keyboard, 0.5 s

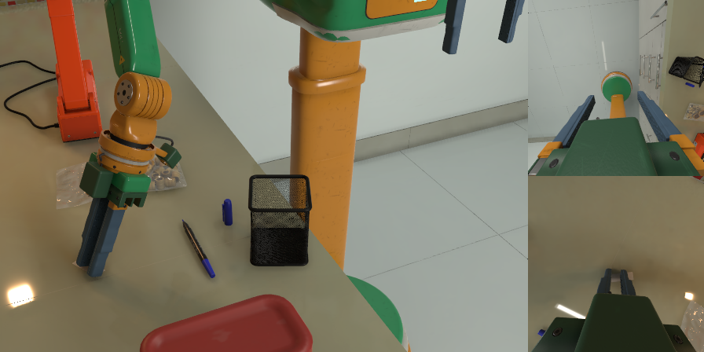R -225 545 604, -34 88 -32, -70 -2 71, 16. L 278 305 767, 0 100 0, -91 0 -41, 80. Camera 563, 0 56 83, 100 0 0

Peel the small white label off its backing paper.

R> d2 f11 w1 L> d1 w1
